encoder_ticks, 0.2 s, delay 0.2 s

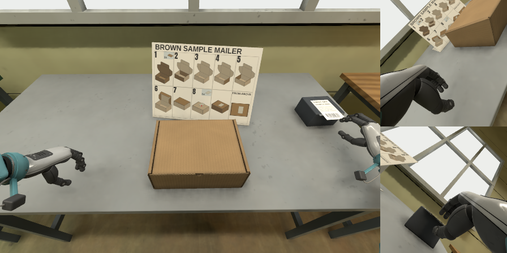R joints 16 27 38 68 111 -46 -92, 551 -556 897, 84 6 -53, 53 4 85, 31, tips 15 24 125, 21 70 125, 4 70 125. L joints 57 96 -76 135 50 -36 38, 370 340 891, 0 0 -100, -94 34 0, 31, tips 15 -24 124, 21 -69 126, 4 -70 125. Torso joints 289. Base. Head 0 48. Camera 154 0 1343, 67 0 -74, 0 -100 0
2236,2353,2475,2821,3305,1523,996,31,15,24,125,21,70,125,4,70,125,2699,3144,1181,3587,2615,1640,2479,31,15,-24,124,21,-69,126,4,-70,125,289,0,0,2048,2049,2596

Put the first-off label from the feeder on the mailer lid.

2300,2358,2450,2755,3293,1526,971,31,15,24,124,21,69,125,4,70,125,2699,3144,1181,3586,2615,1640,2479,31,15,-24,124,21,-70,126,4,-69,125,289,0,0,2048,2049,2595
